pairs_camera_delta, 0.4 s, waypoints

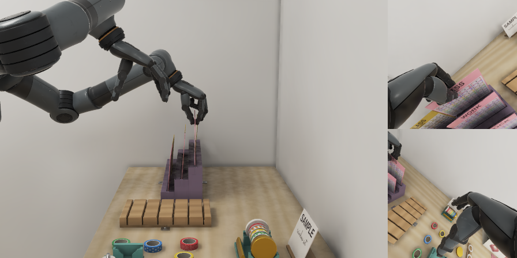R -131 -81 1133, 0 98 18, 100 -2 8, 96, tips 17 -13 122, 29 106 123, 6 107 125, -18 107 121. L 2 -30 1525, 6 97 24, -100 5 4, 0, tips 17 -41 124, 24 -54 125, 6 -54 124, -14 -42 57. Camera 502, 0 -98 -18

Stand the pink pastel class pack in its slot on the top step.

R: position x=+0 y=+0 z=+0 | L: position x=+1 y=+3 z=-1 thumb thumb_x=+2 thumb_y=-16 thumb_z=-6 index index_x=-1 index_y=+9 index_z=-3 middle middle_x=+0 middle_y=+7 middle_z=-4 ring ring_x=+0 ring_y=+0 ring_z=+0
